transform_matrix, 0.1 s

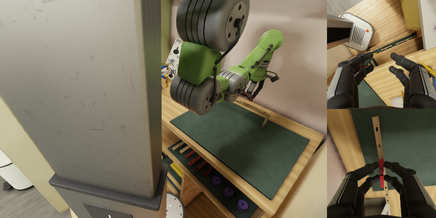R 438 -454 142, 2 1 -100, -70 71 -1, 8, tips 18 -12 146, 18 12 147, -18 12 146, -18 -11 146. L 338 170 157, 2 -5 -100, 91 41 0, 39, tips 18 27 147, 18 -27 146, -18 -27 147, -18 27 146. Base. Camera -315 -180 558, 79 17 -60, 21 -98 0
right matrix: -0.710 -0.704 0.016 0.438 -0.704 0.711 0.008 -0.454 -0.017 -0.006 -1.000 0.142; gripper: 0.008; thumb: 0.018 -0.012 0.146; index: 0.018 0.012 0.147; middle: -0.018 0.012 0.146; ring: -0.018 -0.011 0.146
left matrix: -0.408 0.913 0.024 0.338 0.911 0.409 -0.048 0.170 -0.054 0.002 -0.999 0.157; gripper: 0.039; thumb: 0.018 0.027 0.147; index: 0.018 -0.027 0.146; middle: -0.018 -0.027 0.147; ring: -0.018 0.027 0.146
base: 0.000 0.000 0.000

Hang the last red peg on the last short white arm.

right matrix: -0.926 -0.377 0.015 0.455 -0.377 0.926 0.005 -0.404 -0.016 -0.001 -1.000 0.141; gripper: 0.000; thumb: 0.018 -0.009 0.145; index: 0.018 0.006 0.145; middle: -0.018 0.009 0.145; ring: -0.018 -0.007 0.145
left matrix: -0.408 0.913 0.025 0.338 0.911 0.409 -0.049 0.170 -0.055 0.002 -0.998 0.157; thumb: 0.018 0.028 0.146
